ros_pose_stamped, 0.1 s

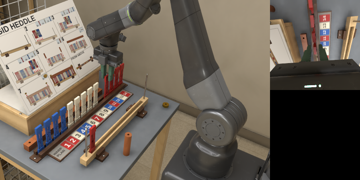R 556 -131 120, 0 0 -100, -100 0 0, 22. Base. Camera -11 744 801, 36 -73 -58, -86 -50 9
pose: {position: {x: 0.5562, y: -0.1310, z: 0.1201}, orientation: {x: 0.706, y: -0.709, z: -0.002, w: 0.000}}
gripper: {position: 0.0219}
base: {forward: 0.0000, left: 0.0000, turn_left: 0.000}

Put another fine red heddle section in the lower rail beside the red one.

pose: {position: {x: 0.5563, y: -0.1307, z: 0.1158}, orientation: {x: 0.705, y: -0.709, z: 0.000, w: 0.000}}
base: {forward: -0.0001, left: -0.0002, turn_left: 0.000}
